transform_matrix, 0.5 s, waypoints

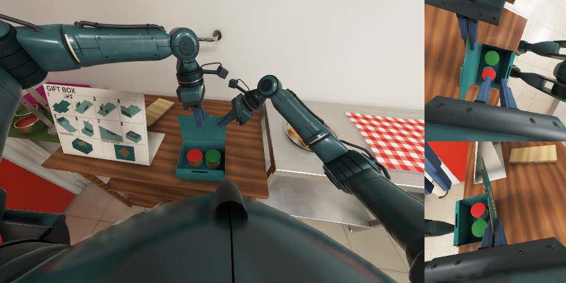R 527 8 967, -5 68 -73, 100 3 -4, 2. L 454 74 1040, -12 -15 -98, -99 -3 12, 20. Base. Head 5 50. Camera 106 7 1356, 64 6 -77, 9 -100 0
right matrix: 0.006 0.999 -0.047 0.527 0.735 0.028 0.678 0.008 0.678 -0.038 -0.734 0.967; gripper: 0.002
left matrix: 0.045 -0.992 -0.118 0.454 -0.988 -0.027 -0.153 0.074 0.149 0.123 -0.981 1.040; gripper: 0.020
base: 0.000 0.000 0.000
head: 0.088 0.873

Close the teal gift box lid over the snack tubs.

right matrix: -0.131 0.986 0.101 0.506 0.734 0.028 0.679 0.007 0.667 0.162 -0.727 0.964; gripper: 0.000
left matrix: 0.055 -0.982 -0.180 0.518 -0.985 -0.023 -0.170 0.066 0.163 0.187 -0.969 1.046
